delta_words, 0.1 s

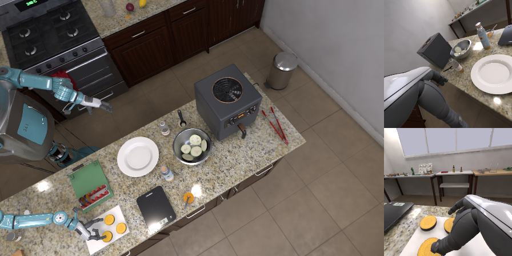R -594 1347 53, 67 71 24, 36 -3 -93, 52, tips 15 1 125, 15 93 125, 7 43 74. L -606 1119 655, 0 100 0, -99 0 -12, 96, tips 15 12 123, 21 -106 124, 4 -106 125. Base. Camera 1418, -7 90 43, 100 8 0

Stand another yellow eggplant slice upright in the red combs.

R right 7 down 7 near 14 tipaway 3 tipright 7 close 1t500501500i500500500m500500499 L right 0 B500500500
